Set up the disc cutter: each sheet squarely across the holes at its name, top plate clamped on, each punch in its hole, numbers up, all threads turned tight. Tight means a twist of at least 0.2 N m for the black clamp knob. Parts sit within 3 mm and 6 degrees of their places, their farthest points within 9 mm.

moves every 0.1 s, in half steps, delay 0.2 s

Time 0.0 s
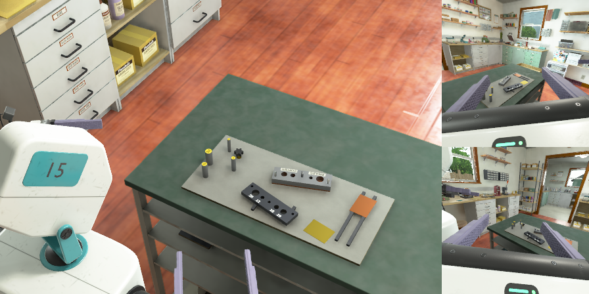C544 R484765441494507600599508505128e509833378 L414762530599507509511476403128e335831535

hold
R500496500 L500496500
R500486500e500486500 L500486500e500486500
R500472500e497474501 L500472500e501474498
R500462500e499462502 L500460500e501462498
R500452500e503452497 L500452500e498452504
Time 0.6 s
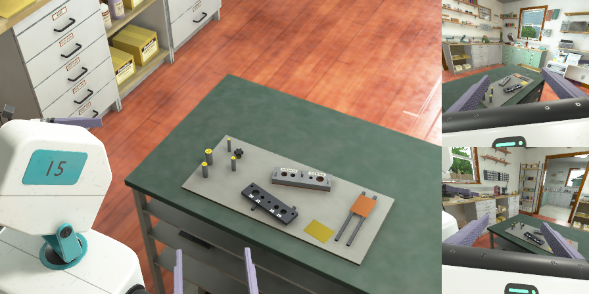C544 R484761441494507600599508505128e509829378 L414759530599507509511476403128e335827536

R500446500e507444494 L500446500e499444508
R500452500e503452497 L500452500e498452504
R500460500e499460502 L500460500e500460500
R500462500e499462502 L500462500e501464498
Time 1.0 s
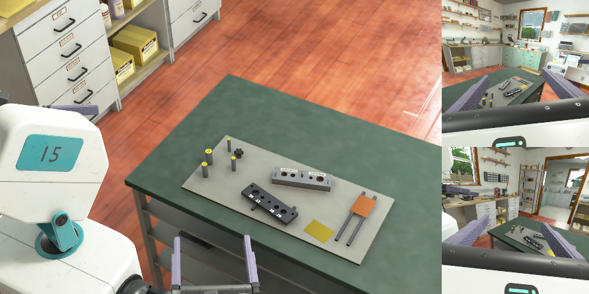C544 R484752441494507600600508505128e510820377 L414749530599507509511477403128e335818537

R500462500e499462502 L500462500e501462498
R500458500e500458500 L500458500e500460500
R500458500e500458500 L500456500e500458500
R500460500e498460499 L500460500e500460500
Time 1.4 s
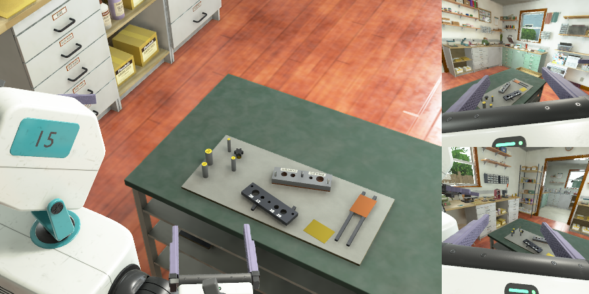C544 R484743441494507600599508505128e510811378 L414740530599507509511476403128e335810537

R500462500e500462500 L500462500e500462500
R500462500e500462500 L500464500e501464498
R500466500e497468503 L500468500e500468496
R500478500e490480507 L500478500e500480489
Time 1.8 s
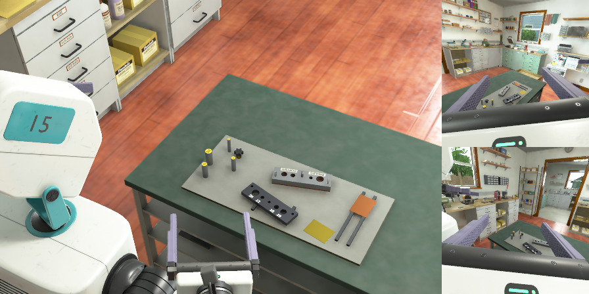C544 R484733441494507600599508505128e510800377 L414730530599507509511476403128e335798537

L500490500
R500498500 L500498500
hold
hold
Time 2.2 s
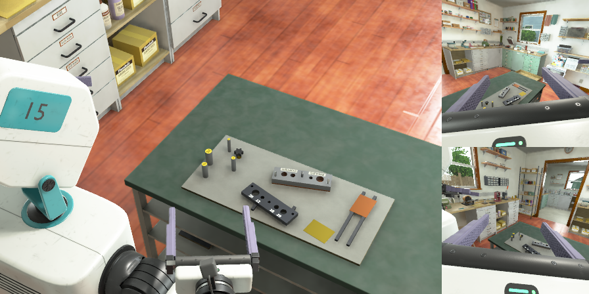C544 R484730441494507600599508506128e508798378 L414728530599507509511476403128e335796535

hold
hold
R500500500 B501500495
B504500485
B507500474
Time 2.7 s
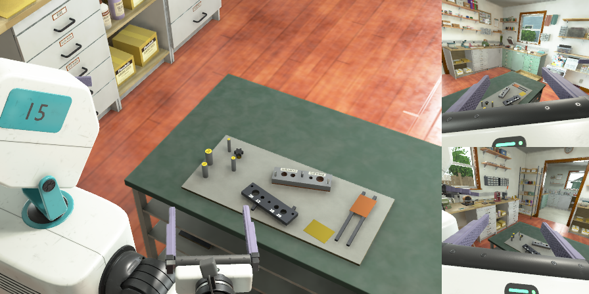C544 R484730441494507600600508505128e509798378 L414727530599507509511476403128e335796535

B510500464
R501500498 L502500501 B512499455
L503500499 B514499447
B515499439
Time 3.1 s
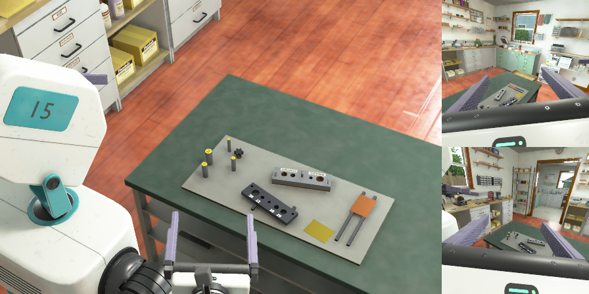C544 R486730436503507600600508496128e506798373 L425727531600507500502476403128e344796542

B517499433
B519499428
B520499425
B520499423
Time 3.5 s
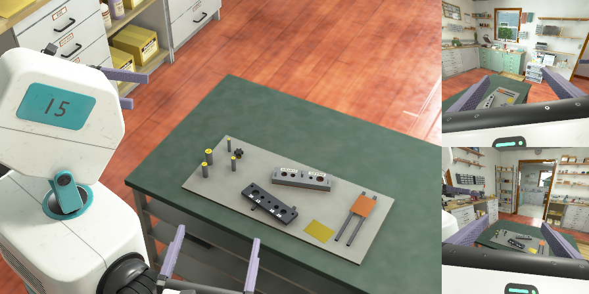C544 R490730422525507597596508475128e494798356 L451727529597507478480476405128e377796559

B520498422
B520498422
B519498425
B518499429
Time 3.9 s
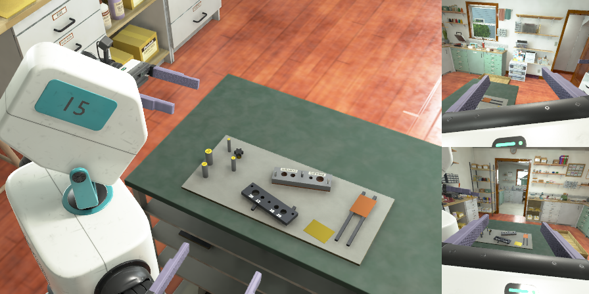C544 R490730407547507588587508452128e478798342 L478727521589507456458476412128e413796567

B517499434
B516499439
B514499447
B511500456
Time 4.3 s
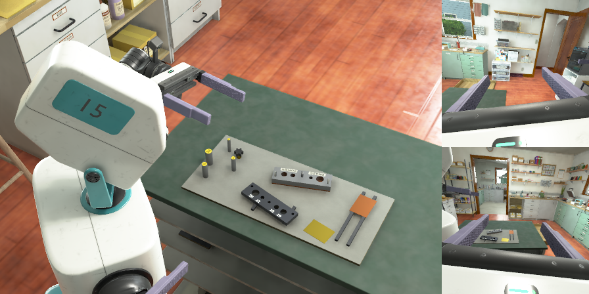C544 R488730396563507578577508437128e466798335 L497727510580507440443476421128e438796567

B509500465
B506500475
L499500502 B504500485
R499500502
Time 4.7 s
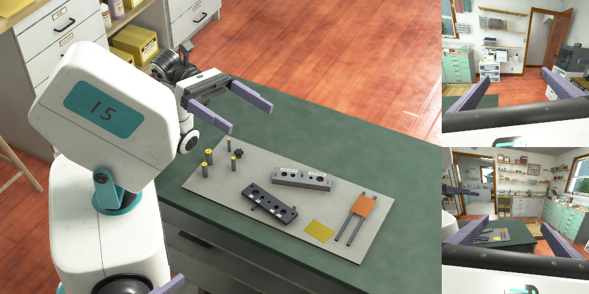C544 R485730389572507569569508428128e454798330 L508727500571507430433476429128e459796565

hold
hold
R501500498
hold
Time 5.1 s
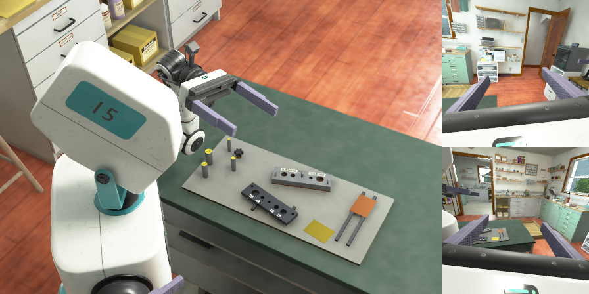C544 R485730388573507568567508427128e452798330 L510727499570507429432476430128e463796564

hold
hold
L505512502503500503460
L512528503508500506460
L517546506515500511460
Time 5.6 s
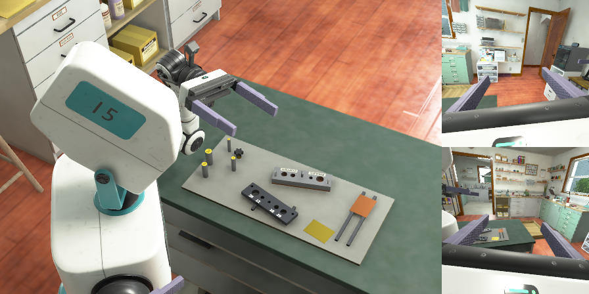C544 R485730388573507568567508427128e452798330 L510728499570507429432476430128e463796564

L525562509521500516460
L531578509524502520473
L533586510528502521500e489500510
L532588512528500521500e491494509
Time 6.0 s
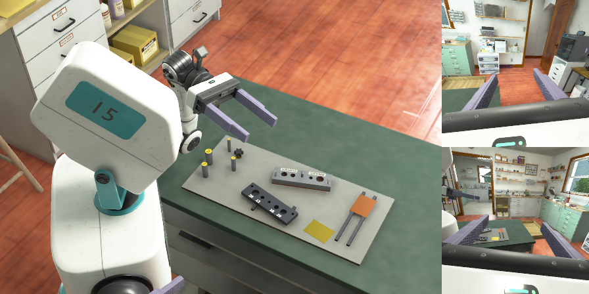C544 R485730388573507568567508427128e452798330 L514739501568523431434479428075e459796566

L533588515530500522500e495490511
L533590515530502522500
L533588515529502524500
L533588515527502523500
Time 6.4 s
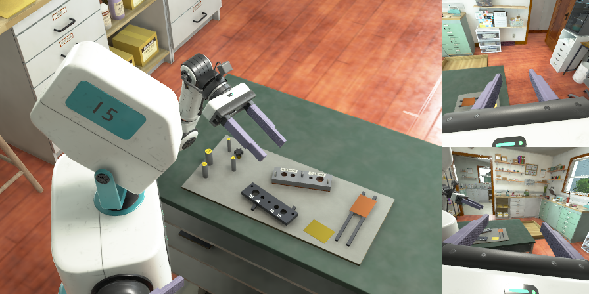C544 R485730388573507568567508427128e452798330 L521756503563545437436483425066e458795568

L531586514528502521500e502474516
L530586516530502522500e509470515
L529586518528502521500e519478502
L530586516527504523500e522474501
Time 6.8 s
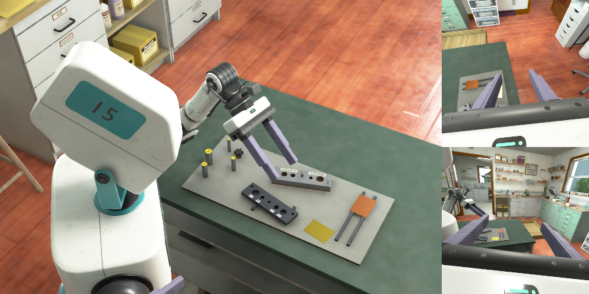C544 R485730388573507568567508427128e452798330 L529778507550570449437490423066e460789571

L530584516527504523500e528474495
L529582518527502523500e533476491
L530584516527504523500e535478485
L530582516527504523500e539484476
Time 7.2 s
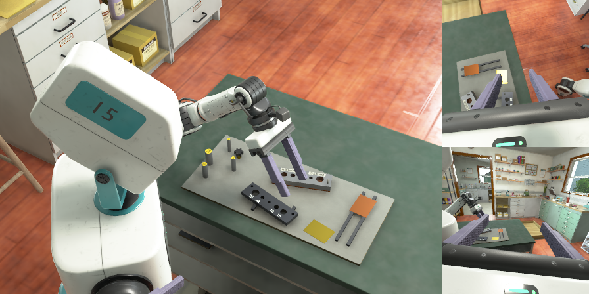C544 R485730388573507568567508427128e452798330 L535798510534587464436494423066e466784570

L528582517527504523500e540484474
L529582518527504523500e544482469
L529580518525504522500e543488462
L527578514524504520500
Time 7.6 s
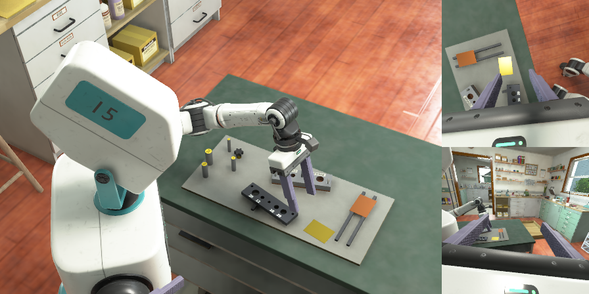C544 R485730388573507568567508427128e452798330 L541814514518596480434497425066e473781566

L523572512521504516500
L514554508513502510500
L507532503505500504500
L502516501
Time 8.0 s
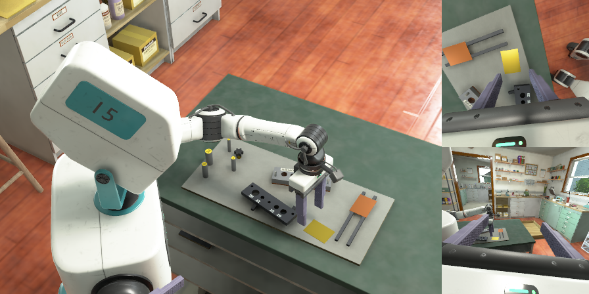C544 R485730388573507568567508427128e452798330 L547831517502600498432500426066e482780556

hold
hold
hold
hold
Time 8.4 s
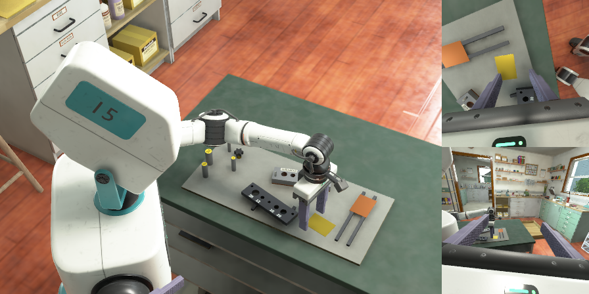C544 R485730388573507568567508427128e452798330 L548836518500600500432500427066e483781554

L504496511
L506492525
L512488542
L515490550
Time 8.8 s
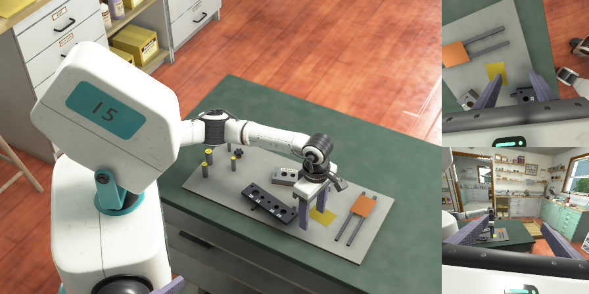C544 R485730388573507568567508427128e452798330 L548835519500600500432500426066e483780555

L510502537
L505514518
L502512505
hold
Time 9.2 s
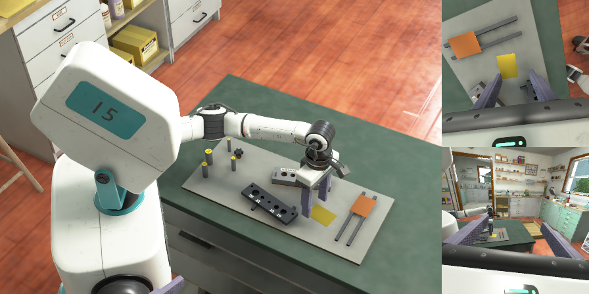C544 R485730388573507568567508427128e452798330 L550834527500600500432500426066e482778557

hold
L501502507
L502506514
L504512520
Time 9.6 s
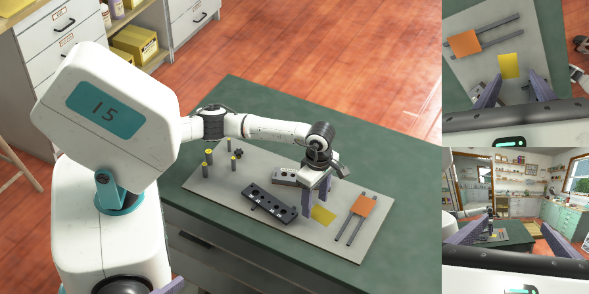C544 R485730388573507568567508427128e452798330 L551835528500600500432500427066e482779557

L504516520
L502524514
L502530505501502498500
L500526500
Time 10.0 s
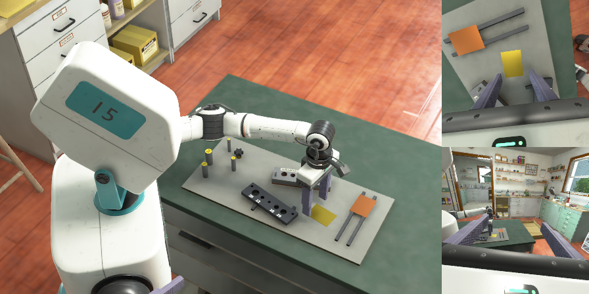C544 R485730388573507568567508427128e452798330 L551838532500600500432500426066e481779558

L500518500
L500514500
L500512500
L500510500
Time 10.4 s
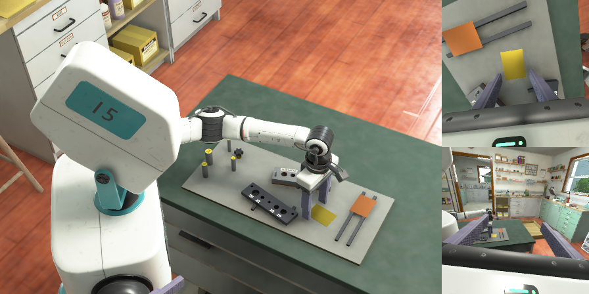C544 R485730388573507568567508427128e452798330 L552843532501600500432500427066e480781557

L500510500
hold
hold
L500510500500498500478
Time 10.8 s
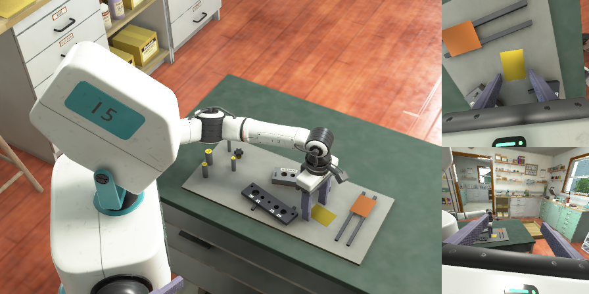C544 R485730388573507568567508427128e452798330 L551844532500600500432500427066e480781557

hold
hold
hold
hold
hold
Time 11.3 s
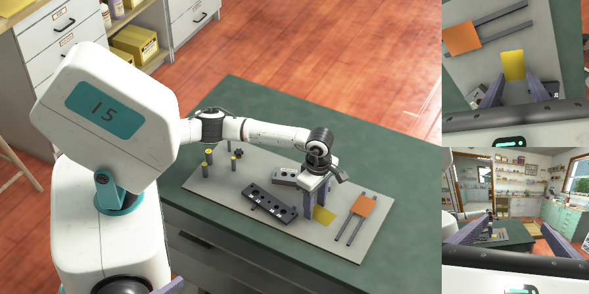C544 R485730388573507568567508427128e452798330 L552844532500600500432500427051e481781557

hold
L500510500500500500493
L500510500500500500504
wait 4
L499494502500502500500
L499476506500506500500
L502466516500516500500
L504468520500520500500
L503484512
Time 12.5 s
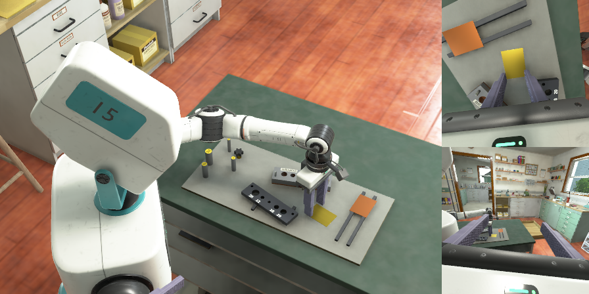C544 R485730388573507568567508427128e452798330 L552841533500600500429500429044e481780558

hold
hold
L500500500501496498500
L501498498502492496500
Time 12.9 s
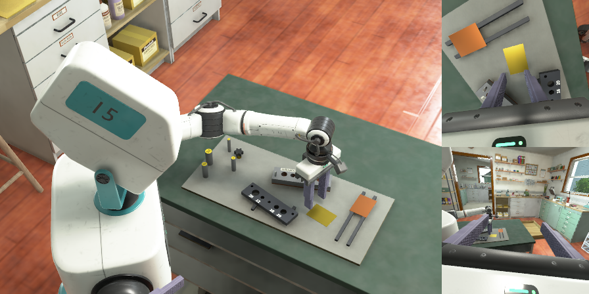C544 R485730388573507568567508427128e452798330 L552838536500600500425500434044e481778559

L503498499504484495500
L503498497507476494500
L502496495508470493500
L503496497506468492540
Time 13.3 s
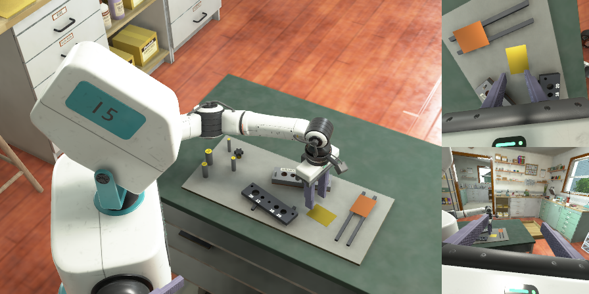C544 R485730388573507568567508427128e452798330 L552838536503600502431504428044e480778559

L503496497505466489540
L504496495505466489540
L503494497507468490540
L503494497506468487540
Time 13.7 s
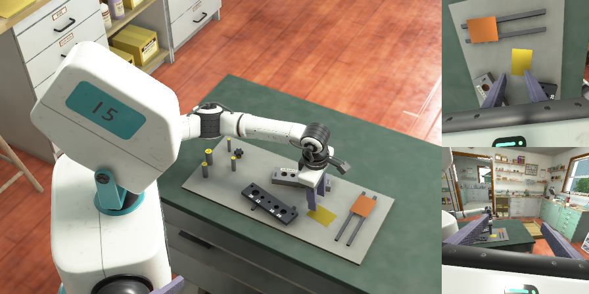C544 R485730388573507568567508427128e452798330 L553836534510599509455513412044e479780560

L504496495504466486523
L503496497504466486500
L504496495504468486500
L504496495504468486500
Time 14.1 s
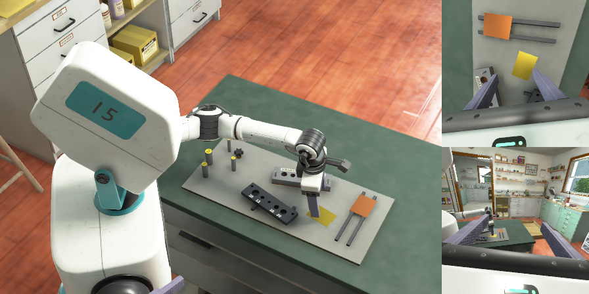C544 R485730388573507568567508427128e452798330 L554835534515598516477519405084e479781560

L504494495502468486500
L504494495502468486500
L504496495502470486500
L503496497501470483500
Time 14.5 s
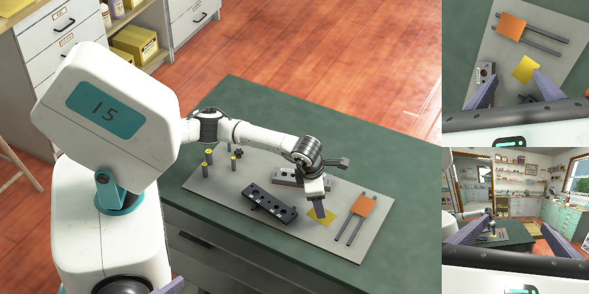C544 R485730388573507568567508427128e452798330 L555834533522595523506522403087e479783558

L503496497499468482500
L503496497499468482500e502496501
L504496495501470483500e505486504
L503494497499470482500e505484504
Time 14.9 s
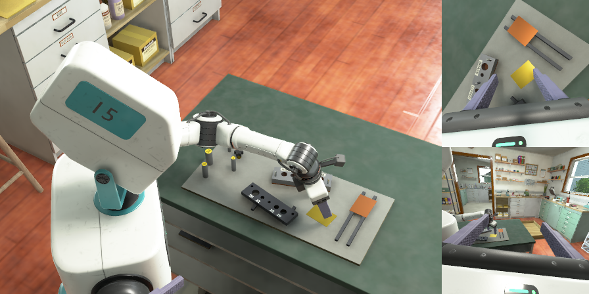C544 R485730388573507568567508427128e452798330 L556833532528591529532520407087e479784558

L504494495497470481500e506486501
L503496497498470479500e504488502
L504498495498472479500e504490502
L504500495498472479500e506488501
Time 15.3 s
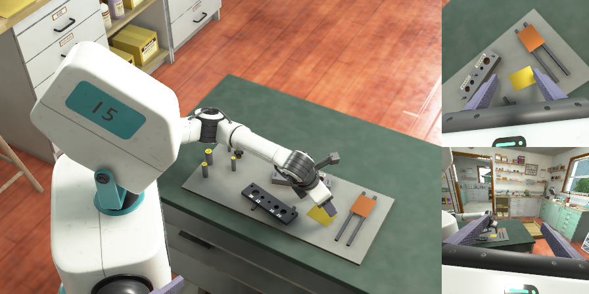C544 R485730388573507568567508427128e452798330 L557832531533587536555513418087e480781558

L504502495497474481500e507488499
L502502495497478483500e504488500
L501508498498486490500
L500510500498492495500
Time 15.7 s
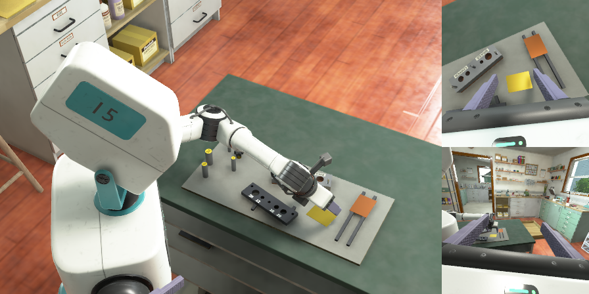C544 R485730388573507568567508427128e452798330 L557832530538583541570504428087e481779558

L500508500
hold
hold
hold
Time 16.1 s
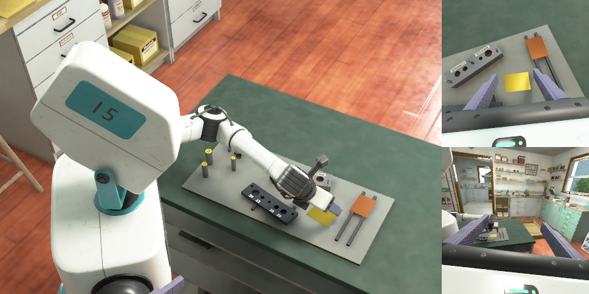C544 R485730388573507568567508427128e452798330 L558834530539582542574500432087e481779558

L500508500
L500516500
L500526500
L501534498
L500530500
L500520500501502498500
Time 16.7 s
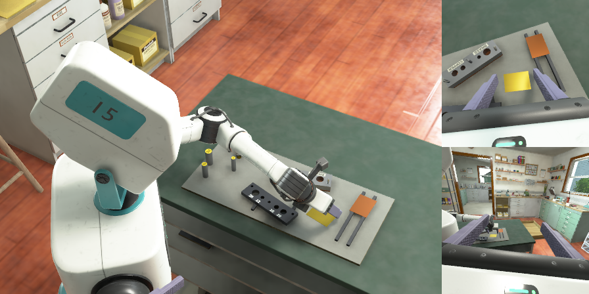C544 R485730388573507568567508427128e452798330 L558837530539582542573500432087e481781557

L500514500
L500512500500500500500
L500512500
L501514498
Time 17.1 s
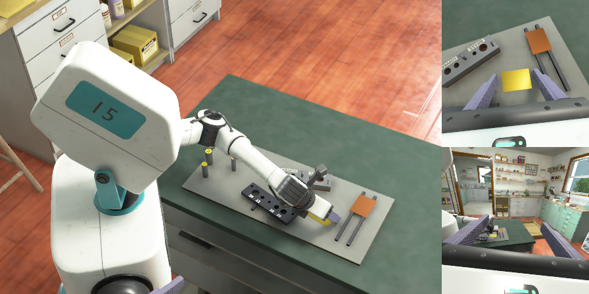C544 R485730388573507568567508427128e452798330 L558842530540582542573500432087e480783557

hold
hold
hold
L500514500497500501478
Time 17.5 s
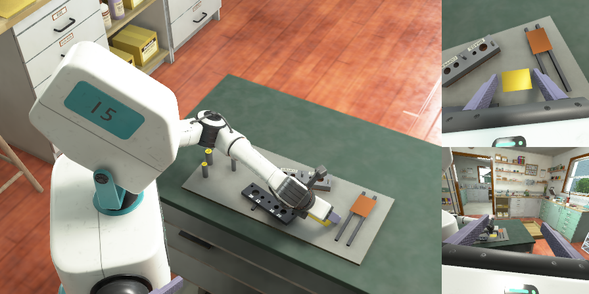C544 R485730388573507568567508427128e452798330 L558842530540581543573500432087e480783556

hold
hold
hold
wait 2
L499516497497502501493
